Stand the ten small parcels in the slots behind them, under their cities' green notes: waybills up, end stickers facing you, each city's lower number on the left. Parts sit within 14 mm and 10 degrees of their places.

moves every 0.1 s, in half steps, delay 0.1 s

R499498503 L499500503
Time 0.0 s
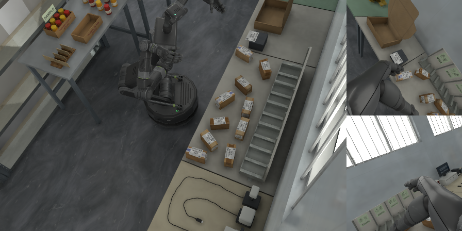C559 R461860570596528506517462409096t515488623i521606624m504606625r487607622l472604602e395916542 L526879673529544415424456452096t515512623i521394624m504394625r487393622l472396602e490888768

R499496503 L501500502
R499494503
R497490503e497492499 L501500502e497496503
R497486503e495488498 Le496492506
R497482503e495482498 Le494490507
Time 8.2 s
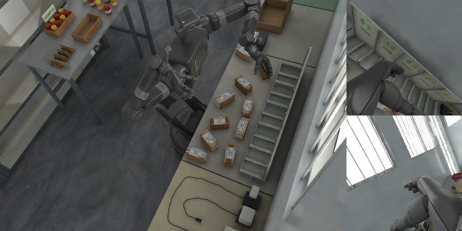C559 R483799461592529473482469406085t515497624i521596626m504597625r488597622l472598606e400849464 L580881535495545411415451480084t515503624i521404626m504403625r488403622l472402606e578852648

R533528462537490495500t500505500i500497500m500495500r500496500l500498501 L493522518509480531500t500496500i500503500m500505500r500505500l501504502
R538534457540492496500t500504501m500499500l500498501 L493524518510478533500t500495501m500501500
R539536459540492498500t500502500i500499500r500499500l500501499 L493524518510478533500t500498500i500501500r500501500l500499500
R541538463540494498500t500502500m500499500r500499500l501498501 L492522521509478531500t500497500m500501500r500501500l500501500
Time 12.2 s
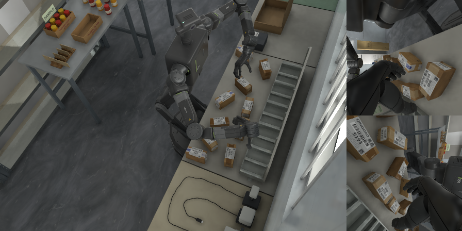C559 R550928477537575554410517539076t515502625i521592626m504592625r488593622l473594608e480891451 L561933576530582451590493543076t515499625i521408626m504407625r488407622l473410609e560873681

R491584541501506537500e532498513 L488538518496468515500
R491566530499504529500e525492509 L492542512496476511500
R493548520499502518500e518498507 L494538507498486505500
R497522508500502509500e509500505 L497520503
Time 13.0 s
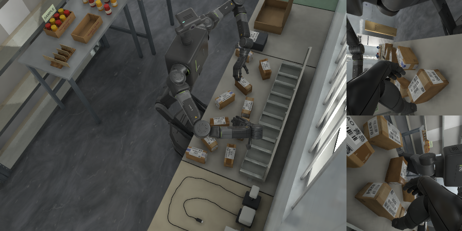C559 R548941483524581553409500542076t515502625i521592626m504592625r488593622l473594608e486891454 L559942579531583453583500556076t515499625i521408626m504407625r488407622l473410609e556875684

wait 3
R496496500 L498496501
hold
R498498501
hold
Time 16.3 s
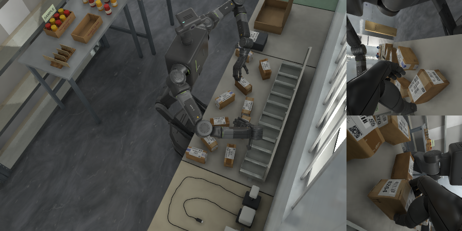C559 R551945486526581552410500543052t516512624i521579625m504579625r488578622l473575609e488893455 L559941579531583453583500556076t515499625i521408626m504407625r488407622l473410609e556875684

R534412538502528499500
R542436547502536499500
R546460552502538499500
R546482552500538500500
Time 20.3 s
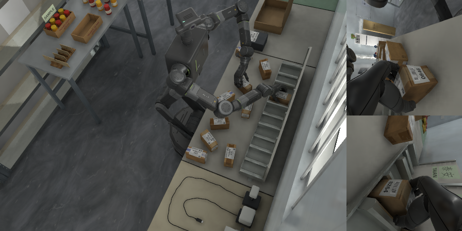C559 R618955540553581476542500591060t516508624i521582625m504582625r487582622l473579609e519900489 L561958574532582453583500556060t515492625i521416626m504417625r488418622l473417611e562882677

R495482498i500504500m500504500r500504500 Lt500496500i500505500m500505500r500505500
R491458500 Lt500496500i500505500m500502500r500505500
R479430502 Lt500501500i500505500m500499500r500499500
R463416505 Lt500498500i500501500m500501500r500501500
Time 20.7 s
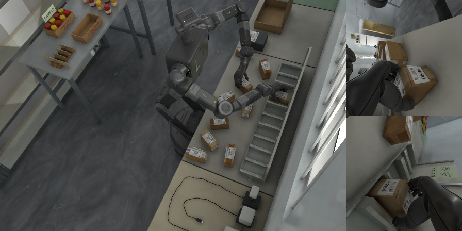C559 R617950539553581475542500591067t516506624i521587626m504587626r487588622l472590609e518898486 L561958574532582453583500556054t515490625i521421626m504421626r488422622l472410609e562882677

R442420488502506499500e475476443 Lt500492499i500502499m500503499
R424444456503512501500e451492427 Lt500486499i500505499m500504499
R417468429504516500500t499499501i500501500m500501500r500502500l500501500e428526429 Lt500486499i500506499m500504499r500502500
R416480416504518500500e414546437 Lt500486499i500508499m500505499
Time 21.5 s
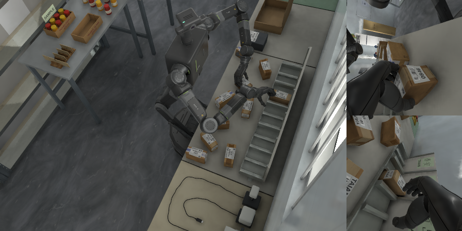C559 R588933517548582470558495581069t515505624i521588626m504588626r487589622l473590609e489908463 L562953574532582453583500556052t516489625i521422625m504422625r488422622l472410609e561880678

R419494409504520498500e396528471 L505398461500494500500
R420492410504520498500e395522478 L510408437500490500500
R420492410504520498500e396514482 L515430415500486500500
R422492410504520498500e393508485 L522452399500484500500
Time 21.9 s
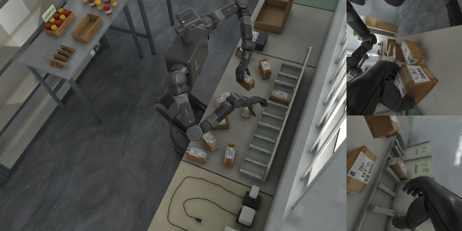C559 R571931499545583466569492572069t515504624i521588626m504588626r487589622l473590609e467912458 L563934565534582455580500561052t516489625i521422625m504422625r487423621l472410609e568874672

R422494410504520498500e393502490 L524472389500482500500
R423490411502520499500e395492493 L523488388500482500500
R421490412502520499500e395490500 L521500388500482500500
R421490414504520498500e397490508 L524504389499482498500
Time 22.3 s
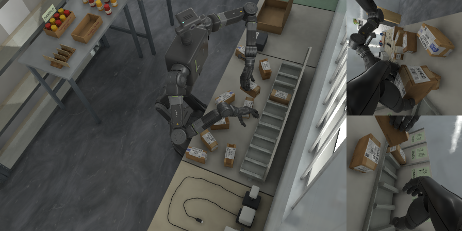C559 R555929480541583462578489561069t515504624i521588626m504588626r487589622l473590609e445911457 L569930542539583460572500570052t516489625i521422625m504422625r487423621l472410609e578876649

R421492414503520497500e397488514 L524508389497480499500
R421490412501520497500e401478517 L524508389498480501500
R421490412501520497500 L524510389500480500500t498486498r500501500
R421488414501520497500 L525508391499482498500
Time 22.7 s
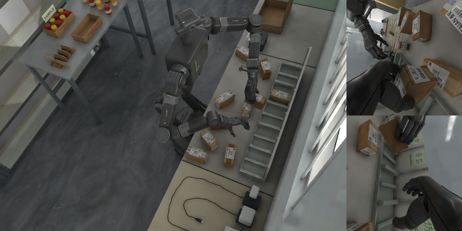C559 R538928462537583459586486550069t515504624i521588626m504588626r487589622l473590609e423906460 L574932519544583466561500579052t516489625i521422625m504422625r487423621l472410609e581881626

R424490415501520497500 L526512393499482498500e488520392
R424488415498520496500 L526514395498482501500e482514392
R421490414500520496500 L530520398498484501500e474514396
R422490416500520496500 L533526405499486498500e468516401
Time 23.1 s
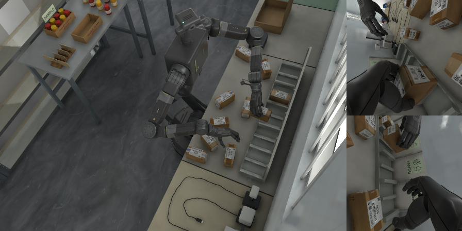C559 R520926441534582454592482536069t515504624i521588626m504588626r487589622l473590609e408903467 L580935493549583472550500587051t515489624i521422625m504422625r487422621l472410609e578884604

R431490425501518497500 L536530421499488498500e465516415
R446492441499516498500 L532532447499492498500e470516437
R467494464 L523526473
R486496487 L515514494500498500500
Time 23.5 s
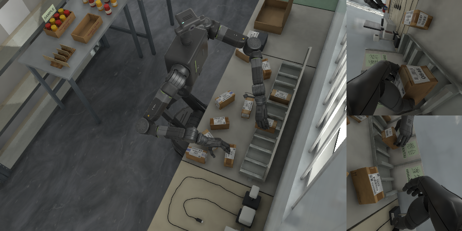C559 R509925429531582452594480527069t515504624i521588626m504588626r487589622l473590609e403905474 L585940481551582475544499590051t515489624i521422625m504422625r487422621l472410609e572887590

R497496499500502500500 L505502502
hold
L499498503497500499500
hold
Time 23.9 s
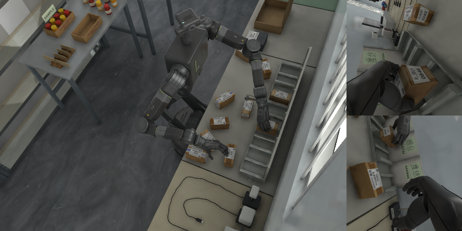C559 R508925428530582451595480526069t515504624i521588626m504588626r487589622l473590609e403905474 L586942480551583476544500590051t515489624i521422625m504422625r487422621l472410609e571887590

L499498503500500500500
hold
hold
hold
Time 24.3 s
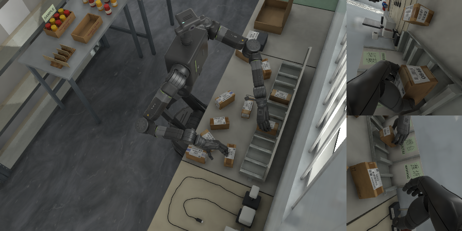C559 R508925428530582451595480526069t515504624i521588626m504588626r487589622l473590609e403905474 L586942480551582475544500590051t515489624i521422625m504422625r487422621l472410609e571887590

hold
R501496506 L502496504
L502498506
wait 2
R501498502
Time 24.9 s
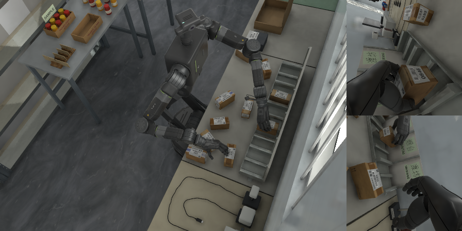C559 R508925428530582451595480526069t515504624i521588626m504588626r487589622l473590609e403905474 L587942481551582475544500590051t515489624i521422625m504422625r487422621l472410609e572887590

hold
L500500500
L505514496500502500500
L509532492501504502500
L508546494
L506550498t500490500i500505500m500503500
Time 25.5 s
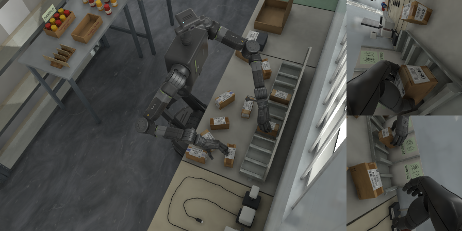C559 R508925428530582451595480526069t515504624i521588626m504588626r487589622l473590609e403905474 L588947479550583475545500589051t515489624i521422625m504422625r487422621l472410609e569890587

L501544502t500497500i500502500m500501500r500501500
L499530503t500501500i500499500m500499500r500499500
L499514503t500501500i500499500m500499500r500498500l500499499
Lt499501500i500498500m500498500r500497500l500498499
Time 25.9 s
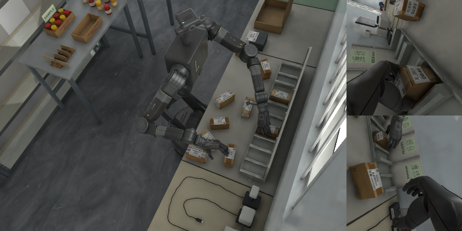C559 R508925428530582451595480526069t515504624i521588626m504588626r487589622l473590609e403905474 L588955479550583475546500589055t516491624i521421625m504421625r487421621l472410609e567894586

Lt500502500i500497500m500497500r500497500l500496499
L502498504t500505500i500493500m500493500r500493500l499493498
Lt500504500m500493500r500493500
L502494504t500504500l500498499
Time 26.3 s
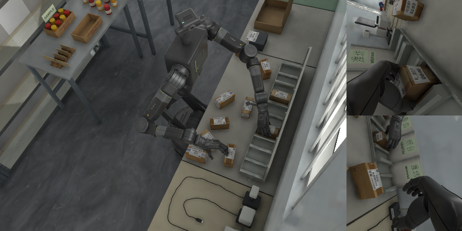C559 R508925428530582451595480526069t515504624i521588626m504588626r487589622l473590609e403905474 L588955479550583475546500589064t515494625i521414625m504415625r487414622l472406607e567894586

L498474505i500498500l501500500
L492446508t500499500l500501500e518468512
L478422514l500502501e527456523
L461410521l500503501e530454529
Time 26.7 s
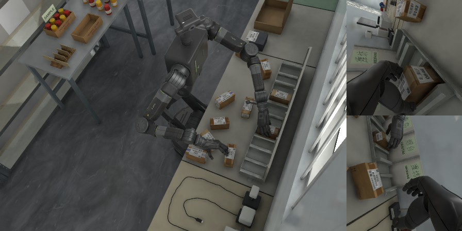C559 R508924428530582451595480526069t515504624i521588626m504588626r487589622l473590609e403905474 L586946480550583475546500589067t515495624i521413625m504413625r487412621l472408608e570889589

L439414531t500499500e524476535
L424420537t500501500i500499500m500498500r500498500l500501500e515498535
L417432540502500499500l500499500e503524527
L419438539501500497500i500499500m500499500l500499500e494538516
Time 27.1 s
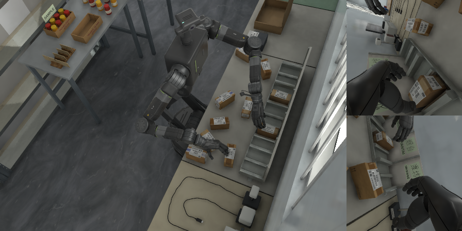C559 R508924428530582451595480526069t515504624i521588626m504588626r487589622l473590609e403905474 L574931486550583475546500589068t515495624i521412625m504412625r487411622l473410609e574887597

L432450534e494528507
L454464524
L475482513
L492494506502500499500
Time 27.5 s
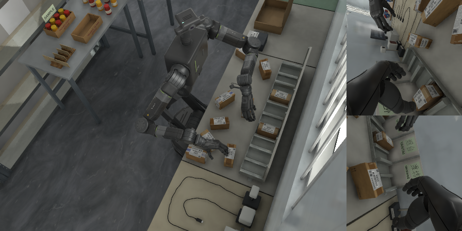C559 R508925428530582451595480526069t515504624i521588626m504588626r487589622l473590609e403905474 L562922492551582475546499589069t515495624i521412625m504411625r487411621l472409609e574891598

hold
hold
hold
hold
B500497500
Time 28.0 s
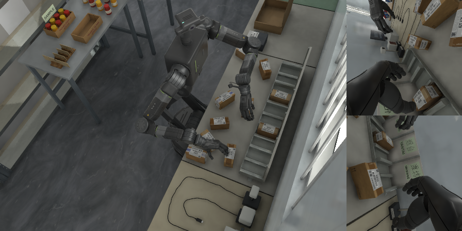C559 R508925428530582451595480526069t515504624i521588626m504588626r487589622l473590609e403905474 L561922492552582475545498589069t515495624i521412625m504411625r487411621l472409609e574891598

B499488499
B498476499
B497465498
B496456498
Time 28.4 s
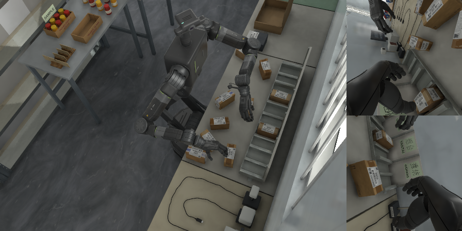C559 R505924423530582451595481526069t515504624i521588626m504588626r487589622l473590609e398905466 L558922487551582475546499589069t515495624i521412625m504411625r487411621l472409609e569891589

B495451497
B495450497
B496453497
B496461498
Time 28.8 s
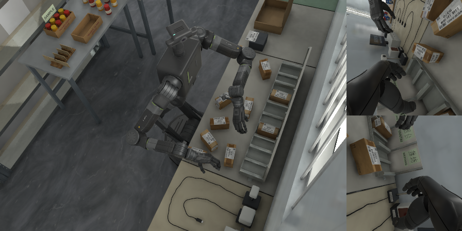C559 R492925403530582451595480524069t515504624i521588626m504588626r487589622l473590609e386905448 L546922466551582475547498588069t515495624i521412625m504411625r487411621l472409609e559891570

B497470498
B498480499
hold
hold
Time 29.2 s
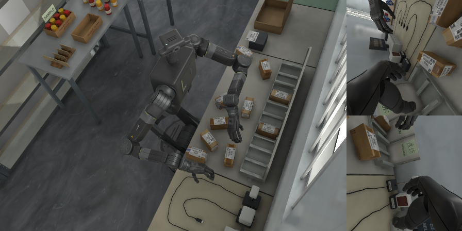C559 R485925393530582451595480524069t515504624i521588626m504588626r487589622l473590609e381905441 L539922456551582475547498588069t515495624i521412625m504411625r487411621l472409609e554891563

hold
hold
hold
R496502495500500500500
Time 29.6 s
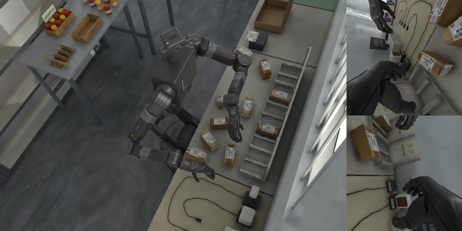C559 R486924394530582451595480524069t515504624i521588626m504588626r487589622l473590609e381905441 L540922458551582475547498588069t515495624i521412625m504411625r487411621l472409609e554891563

hold
hold
hold
hold
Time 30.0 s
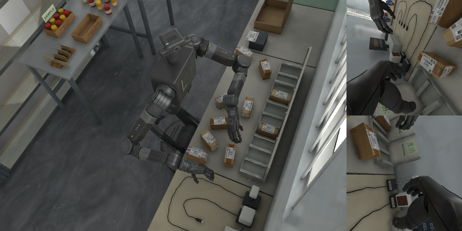C559 R486925394530582451595480524069t515504624i521588626m504588626r487589622l473590609e381905441 L540922457551582475547498588069t515495624i521412625m504411625r487411621l472409609e554891563

R504498505 L500498504
R521498517500494500500 L498500512506506498500
R541498535501486502500 L496502526514514496500
R563496555501478502500 L495504539522520495500
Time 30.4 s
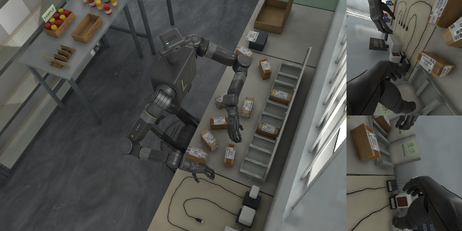C559 R488925396531582452594481527069t515504624i521588626m504588626r487589622l473590609e383904439 L539922458551582475549495587069t515495624i521412625m504411625r487411621l472409609e555889563

R580496568503474501500e539472448 L495504548526524495500
R586496574502472499500e546462441 L494506553526526495500
R587496576500472500500e554456438 L493506553526528495500
R586498574499472498500 L493506553529528496500
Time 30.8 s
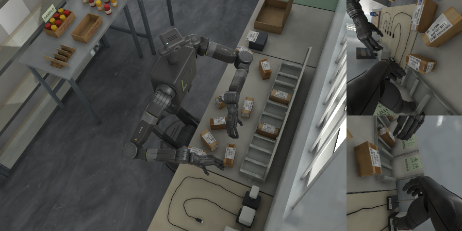C559 R505925410538583459588481544069t515504624i521588626m504588626r487589622l473590609e392897427 L538924468551584481563479575069t515495624i521412625m504411625r487411621l473409609e557884567

R580496568499474498500 L492504551529528496500
R566498557501478497500 L492506551529528496500
R550496546501482497500 L490506552527528497500
R530498529 L491506554528528499500
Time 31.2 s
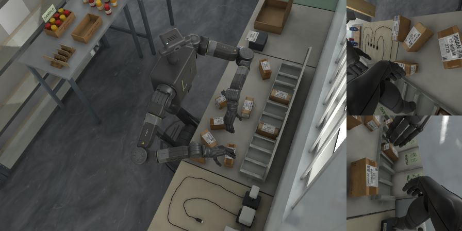C559 R520924422545582465579481558069t515504624i521588626m504588626r487589622l473590609e405897420 L537925479550585488575463554069t515495624i521412625m504411625r487411621l473409609e559879568

R512496512499496498500 L491506554528528499500
L491506554528528499500
L491504554528528499500
L491506554529528501500
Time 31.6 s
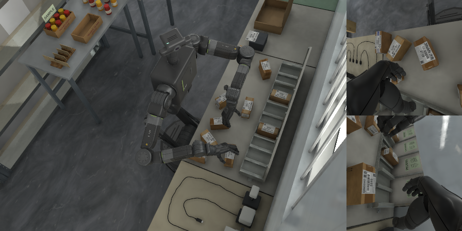C559 R523924424547582467577480560069t515504624i521588626m504588626r487589622l473590609e407899420 L535927490550587494584454529069t515495624i521412625m504411625r487411621l473409609e559877568

R499498503 L493506553529528501500
L493506553529528501500
L491506554529528501500
L490506552528528503500
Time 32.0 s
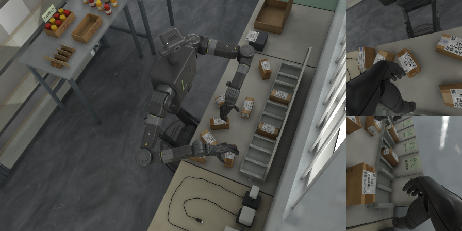C559 R523924424547582467577480560069t515504624i521588626m504588626r487589622l473590609e407899420 L533929503549587503587451498069t515495624i521412625m504411625r487411621l473409609e560875568

L490506552528528503500
L491506554528530503500
L491506554528530503500
L493508553527528506500e499490494
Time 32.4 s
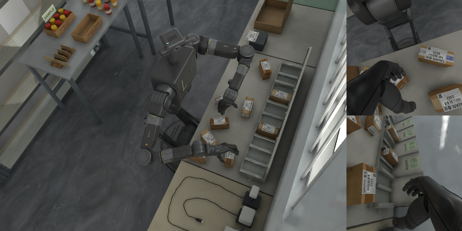C559 R523924424547582467577480560069t515504624i521588626m504588626r487589622l473590609e407899420 L531930512548587509585455474069t515495624i521412625m504411625r487411621l473409609e559875567

L491508554527528506500e500472491
L491506554527528506500e500474491
L490506552527528506500e497482488
L493506553527528508500e496480486
